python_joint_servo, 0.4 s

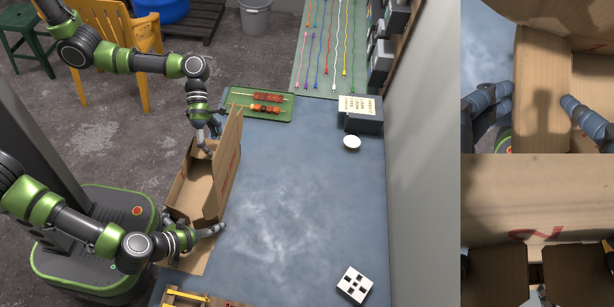R joints 8 11 59 69 -47 149, 562 -110 796, -1 76 -64, -100 -2 -1, 126, tips 0 -84 139, 12 81 142, -12 81 141. L joints 3 6 82 57 -80 69, 565 120 848, 33 -25 -91, -10 -97 23, 51, tips 0 34 145, 12 -34 147, -12 -34 147. Torso joints 714. Base. Camera 797 -524 1684, -16 59 -79, 97 22 -4
right.servo_j([0.146, 0.191, 1.023, 1.201, -0.823, 2.605])
right.gripper.move(0.126)
right.move_thumb(0.000, -0.084, 0.139)
right.move_index(0.012, 0.081, 0.142)
right.move_middle(-0.012, 0.081, 0.141)
left.servo_j([0.059, 0.102, 1.431, 0.991, -1.403, 1.203])
left.gripper.move(0.051)
left.move_thumb(0.000, 0.034, 0.145)
left.move_index(0.012, -0.034, 0.147)
left.move_middle(-0.012, -0.034, 0.147)
torso.move(0.714)
base.move(0.000, 0.000, 0.000)

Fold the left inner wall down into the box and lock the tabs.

right.servo_j([0.143, 0.193, 1.016, 1.202, -0.822, 2.601])
right.move_thumb(0.000, -0.079, 0.142)
right.move_index(0.012, 0.074, 0.145)
right.move_middle(-0.012, 0.077, 0.144)
left.servo_j([0.132, 0.133, 1.348, 1.119, -1.498, 1.084])
left.move_thumb(0.000, 0.035, 0.145)
